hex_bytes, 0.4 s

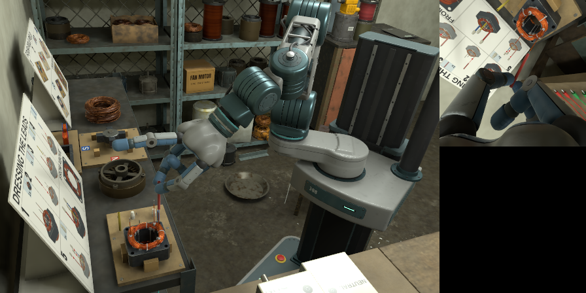R -80 470 600, -66 71 -23, 33 0 -94, 2, tips 0 -10 157, -24 0 98, 0 11 158, -124 0 138. Base. Camera 704, 4 53 85, 100 -8 0

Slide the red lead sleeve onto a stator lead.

8F07E08EF800800800FFF800800800800800800800800800800800800800800800
